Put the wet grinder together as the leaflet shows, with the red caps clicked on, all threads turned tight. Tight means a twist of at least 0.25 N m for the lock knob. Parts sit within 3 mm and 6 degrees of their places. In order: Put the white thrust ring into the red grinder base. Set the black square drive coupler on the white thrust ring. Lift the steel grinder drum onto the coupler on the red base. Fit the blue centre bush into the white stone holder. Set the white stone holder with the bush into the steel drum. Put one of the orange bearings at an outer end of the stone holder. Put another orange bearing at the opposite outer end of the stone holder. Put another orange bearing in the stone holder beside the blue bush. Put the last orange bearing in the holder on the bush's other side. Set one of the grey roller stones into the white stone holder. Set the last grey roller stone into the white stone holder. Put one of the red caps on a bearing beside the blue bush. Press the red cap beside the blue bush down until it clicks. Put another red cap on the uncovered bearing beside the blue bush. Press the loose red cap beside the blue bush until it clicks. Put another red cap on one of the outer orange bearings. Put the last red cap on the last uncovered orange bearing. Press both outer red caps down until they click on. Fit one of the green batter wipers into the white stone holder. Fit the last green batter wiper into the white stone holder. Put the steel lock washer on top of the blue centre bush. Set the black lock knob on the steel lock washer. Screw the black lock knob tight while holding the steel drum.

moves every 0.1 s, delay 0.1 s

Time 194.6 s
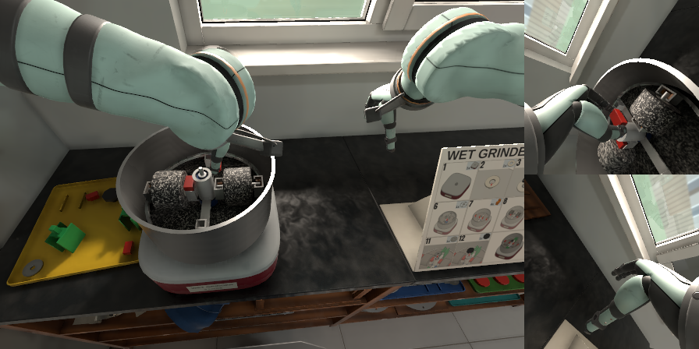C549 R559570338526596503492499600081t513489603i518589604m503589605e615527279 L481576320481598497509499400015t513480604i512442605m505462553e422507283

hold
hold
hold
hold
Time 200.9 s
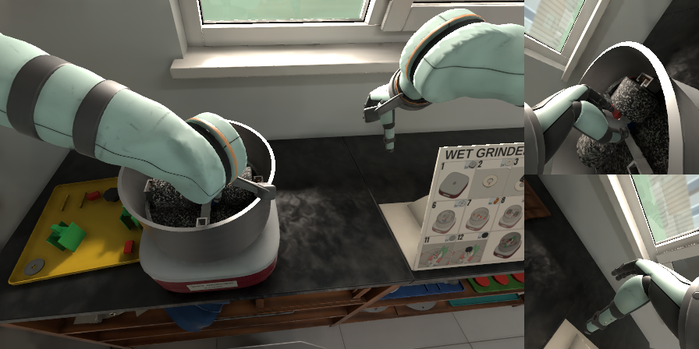C549 R558570339526596503492499600081t513489603i518589604m503589605e615527280 L481586315485599502506503400023t513486604i512436604m505463562e421512287

Li502498501
hold
Li501497501
L499501499
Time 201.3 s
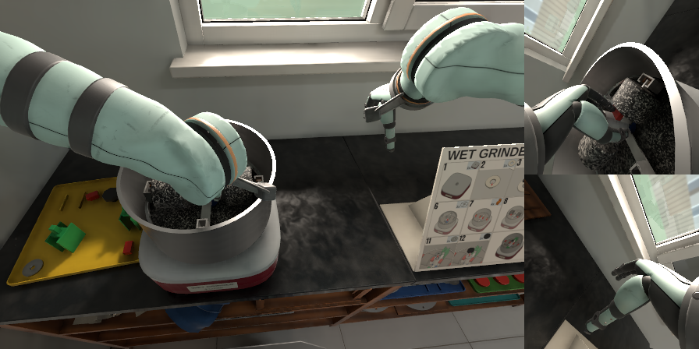C549 R559570338526596503492499600081t513489603i518589604m503589605e615527279 L481585314485599503506504400023t513486604i513436606m505463562e421511286

L499500499i500498500
L499499499
hold
hold
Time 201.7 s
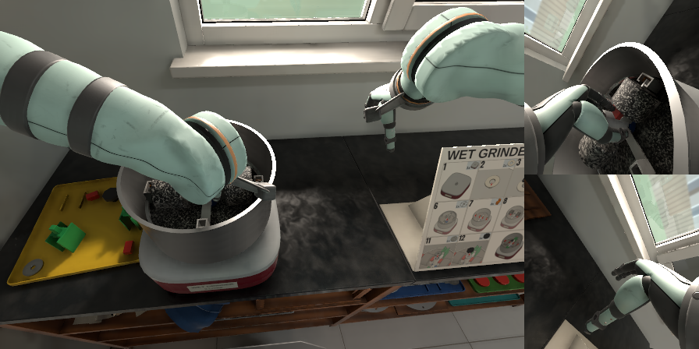C549 R559570338526596503492499600081t513489603i518589604m503589605e615527279 L481585314484599502506503400024t513486604i513435606m505463562e421511285

hold
Li500498499
hold
Li499499499
Li499501500
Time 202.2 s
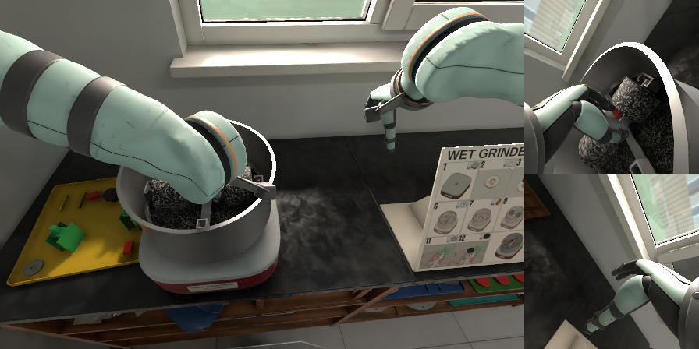C549 R559570338526596503492499600081t513489603i518589604m503589605e616527279 L481585314484599502506503400024t513486604i513434605m505463562e421511285

hold
hold
Li500501500
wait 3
L499497499
L499493499
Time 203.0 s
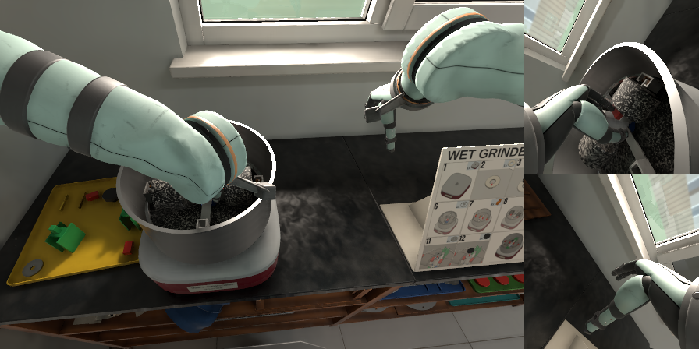C549 R559570338526596503492499600081t513489603i518589604m503589605e616527279 L481585314484599502506503400024t513486604i512435605m505463562e421511285

L499482499
L498472499
L492469501500502500500
L483472504500505500500
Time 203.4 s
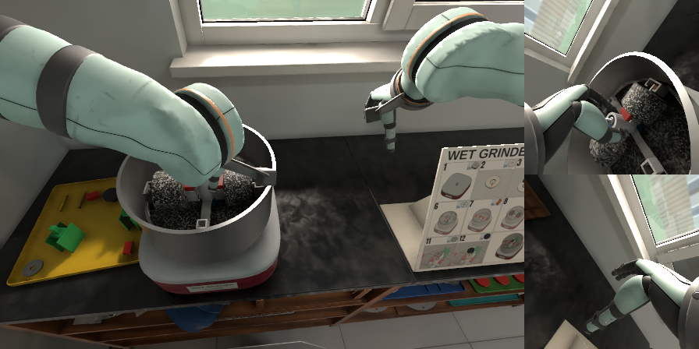C549 R559570338526596503492499600081t513489603i518589604m503589605e615527279 L480577314485599502505503400024t513486604i512435605m505463562e419507282

L467481509499509501500
L452489513499513501500
L442492516500516501500
L438493517500518501500
